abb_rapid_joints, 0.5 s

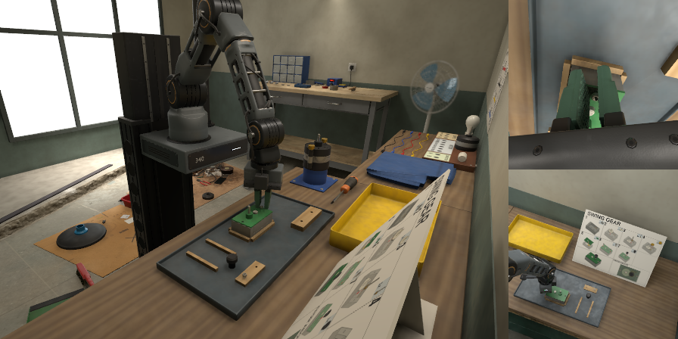R joints 10 39 110 0 31 -132, 484 -76 60, 0 0 -100, 85 52 0, 13. Torso joints 535. Base. Camera 932 -618 432, -62 69 -37, 74 67 2
MoveAbsJ [10.3,39.4,109.6,0.1,31.0,-131.9], vmax, fine, tool0;
g_MoveTo 12.7;
Set_torso [535.4];
Set_base [0.0,0.0,0.0];

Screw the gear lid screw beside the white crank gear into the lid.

MoveAbsJ [9.9,39.8,108.9,0.0,31.1,-113.2], vmax, fine, tool0;
g_MoveTo 0.0;
Set_base [0.1,0.0,0.0];
